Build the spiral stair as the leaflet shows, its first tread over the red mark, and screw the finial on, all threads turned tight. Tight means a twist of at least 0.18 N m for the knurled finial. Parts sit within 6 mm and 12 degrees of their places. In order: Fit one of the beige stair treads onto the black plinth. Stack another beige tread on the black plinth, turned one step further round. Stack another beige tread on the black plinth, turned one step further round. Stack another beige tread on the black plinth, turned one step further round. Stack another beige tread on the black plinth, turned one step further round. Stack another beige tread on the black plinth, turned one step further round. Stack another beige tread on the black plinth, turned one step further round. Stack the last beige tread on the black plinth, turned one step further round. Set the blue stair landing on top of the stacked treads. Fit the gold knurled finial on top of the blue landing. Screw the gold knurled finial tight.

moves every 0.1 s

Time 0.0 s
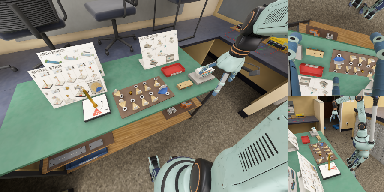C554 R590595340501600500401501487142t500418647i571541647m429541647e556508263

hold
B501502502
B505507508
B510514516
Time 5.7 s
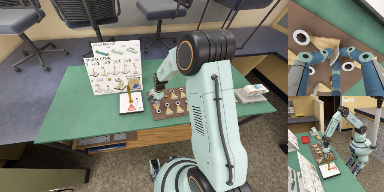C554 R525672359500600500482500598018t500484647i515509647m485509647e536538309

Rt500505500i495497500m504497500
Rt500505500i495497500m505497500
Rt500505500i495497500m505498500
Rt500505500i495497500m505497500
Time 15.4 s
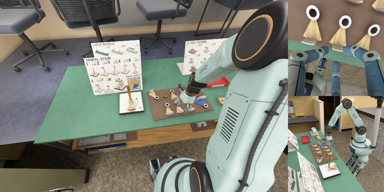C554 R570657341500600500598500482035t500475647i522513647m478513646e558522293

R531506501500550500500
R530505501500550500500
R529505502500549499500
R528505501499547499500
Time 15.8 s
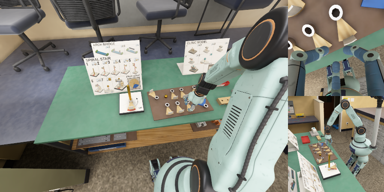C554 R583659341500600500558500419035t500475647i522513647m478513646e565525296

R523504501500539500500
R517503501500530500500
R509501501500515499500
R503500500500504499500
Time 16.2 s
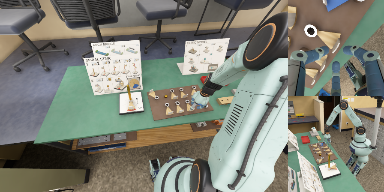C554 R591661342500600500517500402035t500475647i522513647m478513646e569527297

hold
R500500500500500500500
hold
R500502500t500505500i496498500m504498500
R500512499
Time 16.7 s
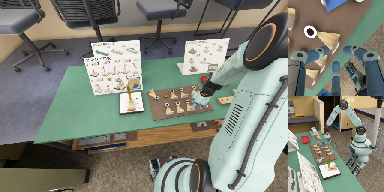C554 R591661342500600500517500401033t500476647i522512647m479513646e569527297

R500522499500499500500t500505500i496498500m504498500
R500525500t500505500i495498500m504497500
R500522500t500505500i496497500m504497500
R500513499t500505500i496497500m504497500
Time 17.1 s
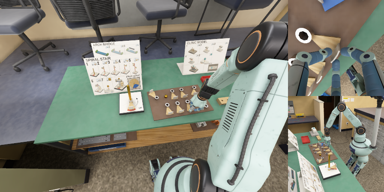C554 R591671341500600500518500402020t500483647i516509647m484509647e571533303

R500504500t500505500i495497500m504498500
Rt500505500i495498500m504498500
Rt500505500i495497500m504498500
Rt500505500i495497500m505497500
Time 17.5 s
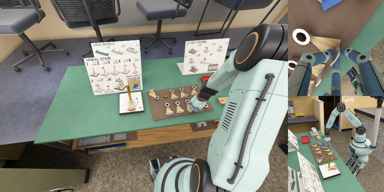C554 R591672342500600500518500402009t500489647i511507647m488507647e571533303

Rt500505500i495497500m505497500
Rt500501499i498499499m501499499
Rt500510494i487492491m511493492
Rt500519488i477485482m522487483
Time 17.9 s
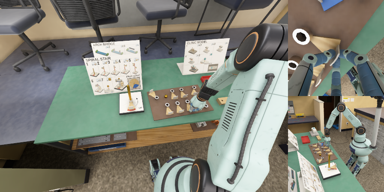C554 R591672342500600500518500402003t500491647i507506646m492505646e571533303

R500498500t500525483i473482476m527483477
R500486500i476482478
R498471500
R489458501500498500500i475483477
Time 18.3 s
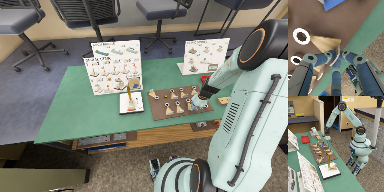C554 R591665341500600500518500402000t500492646i504505645m494505645e570529299

R477452502500495500500
R461457503500491500500
R449467503500489500500
R443470504500488501500
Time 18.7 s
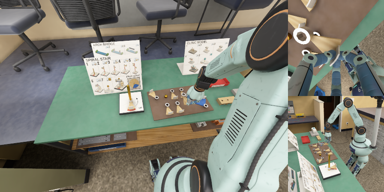C554 R575647343501600501529501404000t500492646i504505645m494505645e559518287

R444471504499488501500
R444471505499488501500
R444471505500488501500
R444471504500488501500
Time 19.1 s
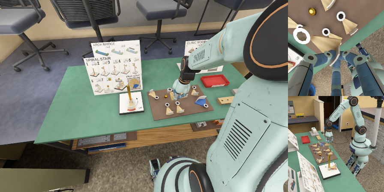C554 R550634345501600501546500411000t500492646i504505645m494505645e550514279

R443471504500488501500
R444472505500488501500
R444472505500488501500
R442473505500488501500
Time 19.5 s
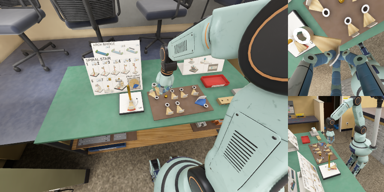C554 R525621347501600501562500421000t500492646i504505645m494505645e544512275

R442476504500488501500
R440480505500487501500
R441485505500488501500
R452491504500490501500
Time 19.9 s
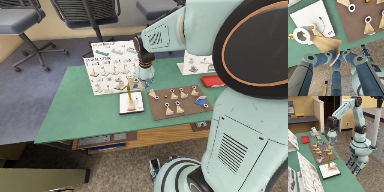C554 R500612349501600502575500434000t500492646i504505645m494505645e536514277

R465495503500492501500
R482498501
hold
R500500500
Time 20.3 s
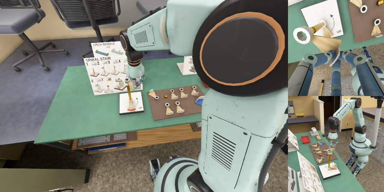C554 R490611350500600502580501440000t500492646i504505645m494505645e533516279

hold
R500501501500500501500
R501506500500499501500
R501512499500498501500
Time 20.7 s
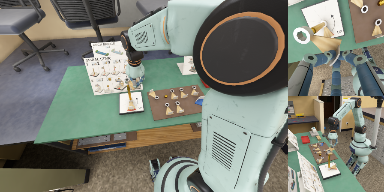C554 R490612350499600502580502440000t500492646i504505645m494505645e533516280

R501515499
R500514500500499500500
R500512500
R500511500
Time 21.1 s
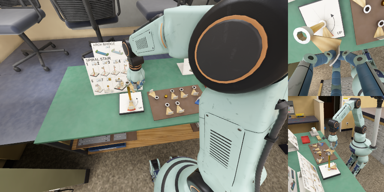C554 R490618349499600501581502441000t500492646i504505645m494505645e532518281

R500511500
R500511500
R499511501499500499500
R498514501
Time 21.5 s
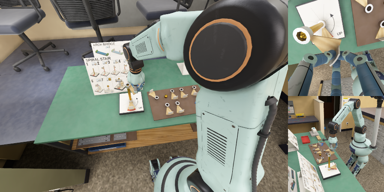C554 R490623350500600501581501441000t500492646i504505645m494505645e530519284

R498520501499500499500
R499525501
R499529501t500523485
R499528501
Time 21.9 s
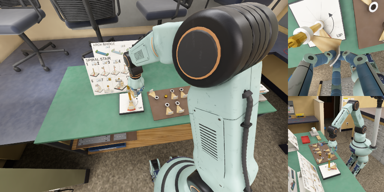C554 R490634350501600499581499442000t500493645i504506645m494505645e527523288

R499528501
R499529501
R499529501
R499528501
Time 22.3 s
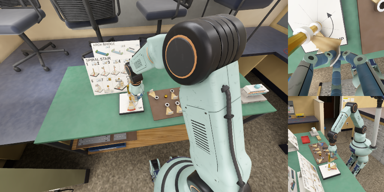C554 R490647350501600499581499442000t500493645i504506645m494505645e524527294

R499528501
R499527501
R500522500501500501500
R501516500502500502500
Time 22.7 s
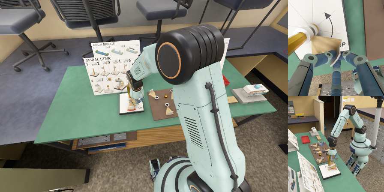C554 R490658350500600500581500442000t500493645i504506645m494505645e522532298

hold
R500502500
hold
hold
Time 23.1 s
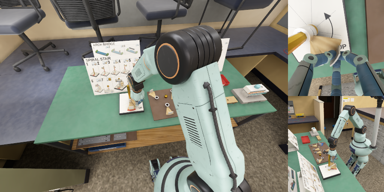C554 R490660350499600501581502442000t500493646i504506645m494505645e522533299

Rt500518489i480486484m520487484
R501500500t500506497i493495496m508495496
R501500499t500499500i501500500m499500500
R501497499t500497500i503501500m498501500
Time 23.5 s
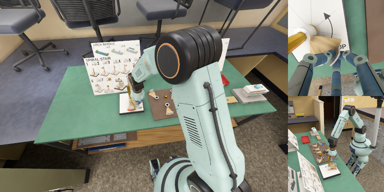C554 R490660350499600501581502442002t500491646i505506646m493506646e522533299

R501485499t500496499i504502499m496502499
R504472499t500484499i514507500m487507500
R516462496i514506501m488506501
R531458494500501500500t500490501m490505502
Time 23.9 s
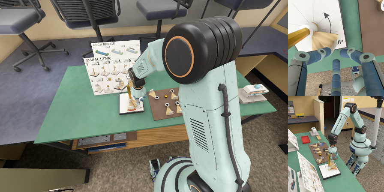C554 R494649349499600501581502442026t500477646i516511645m483511645e527526293

R546470493500505500500i506502501
R556488493499510499500
R559503493499514499500
R560514492499518499500
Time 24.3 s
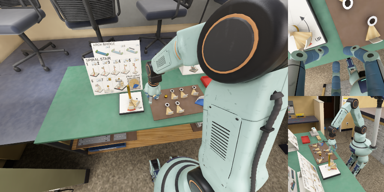C554 R516642345499600501572502431035t500474647i521513646m478513647e538518286

R559520492499520499500
R559521493499520499500
R559521493500520499500
R559522492500520499500
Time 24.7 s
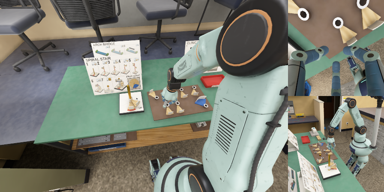C554 R542650342499600501549501413035t500474647i522513646m478513647e547519288

R558522492499520499500
R556520493499519499500
R546516494500516499500
R533512496500512499500
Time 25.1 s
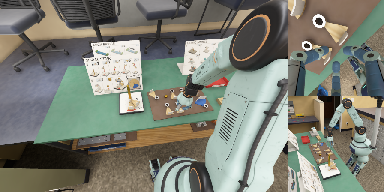C554 R566659338499600500522500403035t500474647i522513646m478513647e557522293

R517507498500506498500
R505503499
hold
hold
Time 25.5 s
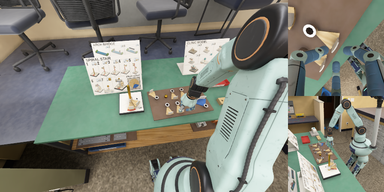C554 R570661338500600500517500401035t500474647i522513646m478513647e559523294

R500511501t500506500i496497500m504497500
R501523501500499500500
R501527501t500506500m505497500
R500523501t500506500i496497500m505497500
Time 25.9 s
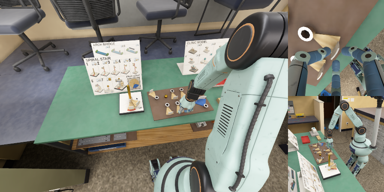C554 R570669338500600500518500402026t500480647i518511646m482510647e560528300

R500514500t500506500i496498500m505497500
Rt500506500i496498500m505497500
Rt500506500i496498500m505497500
Rt500506500i496498500m505497500
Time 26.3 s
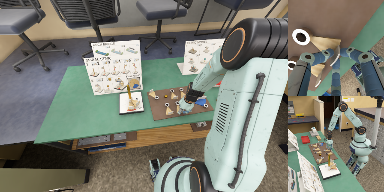C554 R570672338500600500518500402013t500488647i514508647m488507647e560530303

Rt500506500i496497500m505497500
Rt500506499i496497500m506497499
Rt500500499i496497500m501499499
Rt500510494i489493493m512492492
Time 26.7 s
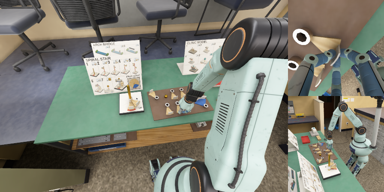C554 R570672338500600500518500402006t500491648i510506647m491506648e560530303

Rt500520488i479487484m522485483
R500498500t500527482i473483476m528482475
R500486500i477484479m526482477
R498472500500499500500m527482476
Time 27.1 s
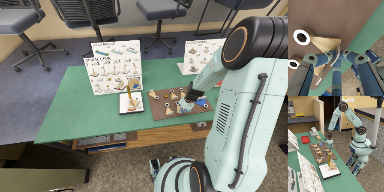C554 R570670338500600500518500402000t500493646i506505644m495505645e560528301

R491459502500494500500t500525484i476484479
R482451506500487500500
R469455511500477501500
R457462514499469501500
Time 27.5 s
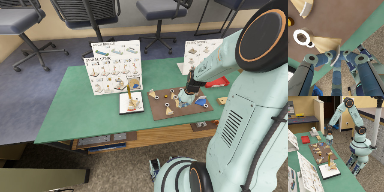C554 R562650341500600501537501407000t500493646i506506644m495506645e554519288

R452467516499465501500
R451468516500464501500
R451467516500464501500
R451466516500464501500
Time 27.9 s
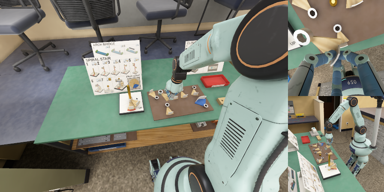C554 R541635348500600500579500439000t500493646i506506644m495506645e547515282

R451466517500464501500
R451468517500465502500
R450469517500467502500
R450471517500470501500
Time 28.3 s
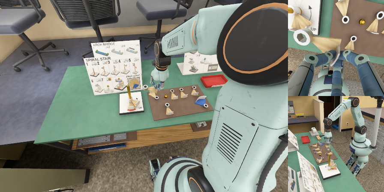C554 R520621355499600500599501489000t500493646i506506644m495506645e541516282

R449475517500476501500
R450480516500483501500
R458487514500491501500
R469494510
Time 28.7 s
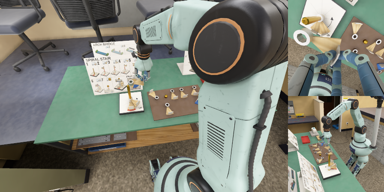C554 R499611362499600499599501516000t500493646i506506644m495506645e533521287

R484498506
R495499502
R500500500500500501500
hold
